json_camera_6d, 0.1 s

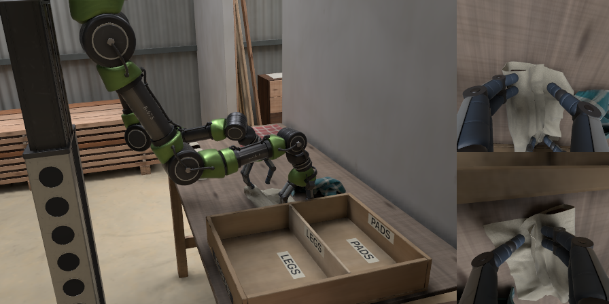R 210 184 1361, -21 94 28, -94 -12 -31, 26, tips 0 -22 145, 12 21 147, -12 21 147. L 111 108 1515, 8 93 36, 95 -19 26, 46, tips 0 32 146, 12 -31 146, -12 -31 146. Base. Camera 685, -4 -94 -35
{"right": {"position": [0.210, 0.184, 1.361], "rotation": [0.256, 0.327, -0.910, -0.943, -0.121, -0.309], "gripper": 0.026, "thumb": [0.000, -0.022, 0.145], "index": [0.012, 0.021, 0.147], "middle": [-0.012, 0.021, 0.147]}, "left": {"position": [0.111, 0.108, 1.515], "rotation": [-0.308, -0.324, 0.894, 0.948, -0.186, 0.259], "gripper": 0.046, "thumb": [0.000, 0.032, 0.146], "index": [0.012, -0.031, 0.146], "middle": [-0.012, -0.031, 0.146]}, "base": [0.000, 0.000, 0.000]}

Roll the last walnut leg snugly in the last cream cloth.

{"right": {"position": [0.223, 0.183, 1.362], "rotation": [0.256, 0.328, -0.909, -0.964, 0.019, -0.265], "gripper": 0.027, "thumb": [0.000, -0.022, 0.145], "index": [0.012, 0.021, 0.147], "middle": [-0.012, 0.021, 0.147]}, "left": {"position": [0.111, 0.110, 1.516], "rotation": [-0.308, -0.324, 0.894, 0.947, -0.191, 0.257], "gripper": 0.046, "thumb": [0.000, 0.032, 0.146], "index": [0.012, -0.032, 0.147], "middle": [-0.012, -0.031, 0.147]}, "base": [0.000, 0.000, 0.000]}
